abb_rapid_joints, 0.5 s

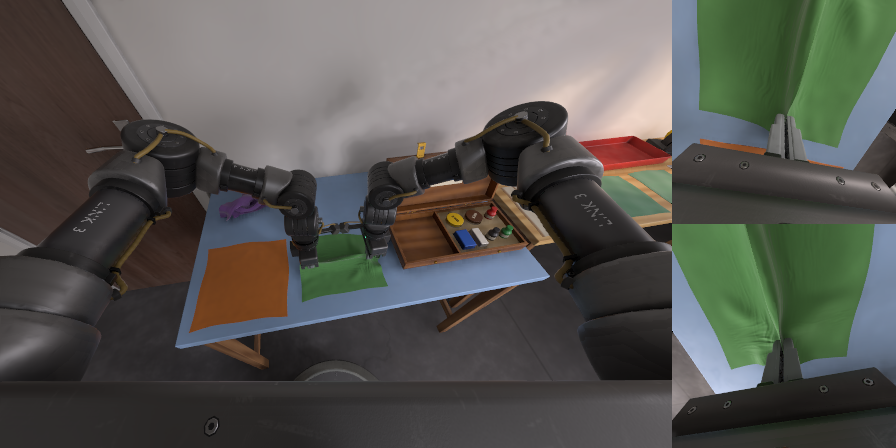R joints 92 10 -123 96 -57 -1 75, 490 -105 31, 0 1 -100, 98 18 0, 2. L joints 88 9 -115 100 -65 -6 101, 459 78 32, 0 0 -100, -98 -18 0, 2. Torso joints 738. Base. Head 0 52. Camera 126 0 647, 62 0 -78, 0 -100 0
T_ROB_R: MoveAbsJ [92.4,9.9,-122.8,96.2,-57.3,-0.7,75.1], vmax, fine, tool0;
T_ROB_R: g_MoveTo 2.3;
T_ROB_L: MoveAbsJ [88.0,8.8,-114.9,100.1,-65.2,-6.5,100.7], vmax, fine, tool0;
T_ROB_L: g_MoveTo 2.2;
Set_torso [737.7];
Set_base [0.0,0.0,0.0];
Set_head [-0.1,51.6];

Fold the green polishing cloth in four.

T_ROB_R: MoveAbsJ [96.6,10.7,-120.3,97.9,-60.1,2.9,76.0], vmax, fine, tool0;
T_ROB_R: g_MoveTo 1.3;
T_ROB_L: MoveAbsJ [92.2,9.8,-112.2,102.4,-68.1,-2.6,102.0], vmax, fine, tool0;
T_ROB_L: g_MoveTo 0.7;
Set_head [0.0,51.6];
